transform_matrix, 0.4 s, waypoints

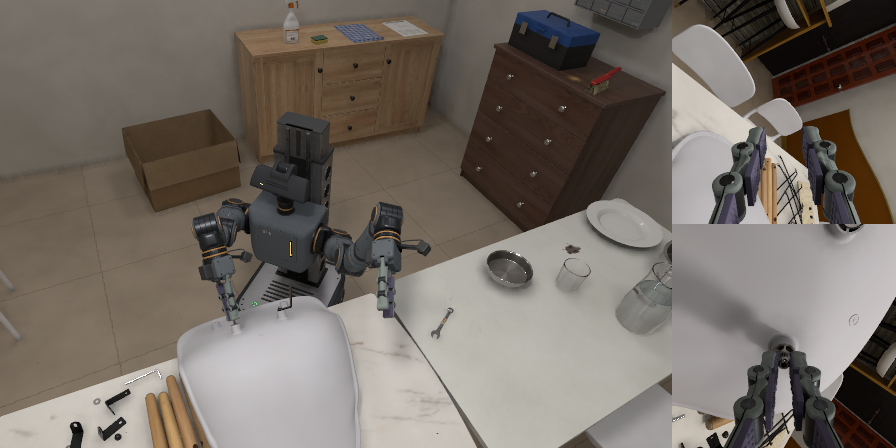R 626 120 152, 50 53 -69, 19 71 68, 9. L 600 495 343, 93 27 -25, 33 -33 88, 30. Camera 1198 553 1091, -71 -22 -67, -35 94 6
right matrix: -0.844 0.195 0.500 0.626 0.474 0.705 0.527 0.120 -0.250 0.682 -0.688 0.152; gripper: 0.009
left matrix: -0.161 0.334 0.929 0.600 0.905 -0.326 0.274 0.495 0.395 0.884 -0.249 0.343; gripper: 0.030

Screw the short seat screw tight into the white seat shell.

right matrix: -0.289 0.814 0.504 0.626 0.848 -0.027 0.529 0.121 0.444 0.581 -0.682 0.154; gripper: 0.008
left matrix: -0.162 0.334 0.929 0.600 0.905 -0.326 0.274 0.495 0.394 0.885 -0.249 0.343
